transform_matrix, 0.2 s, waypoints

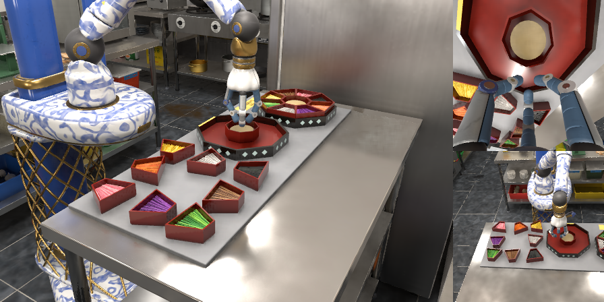R 535 101 107, -1 0 -100, 100 -4 -1, 22, tips 0 -19 147, 17 10 146, -17 10 146. Base. Camera 1044 -851 549, -45 77 -45, 86 51 0
matrix: 0.041 0.999 -0.008 0.535 0.999 -0.041 0.000 0.101 0.000 -0.008 -1.000 0.107; gripper: 0.022; thumb: 0.000 -0.019 0.147; index: 0.017 0.010 0.146; middle: -0.017 0.010 0.146
base: 0.000 0.000 0.000

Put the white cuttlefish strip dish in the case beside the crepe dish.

matrix: 0.004 1.000 -0.014 0.518 1.000 -0.004 0.003 0.049 0.003 -0.014 -1.000 0.107; index: 0.016 0.010 0.147; middle: -0.016 0.010 0.147
base: 0.001 0.000 0.001
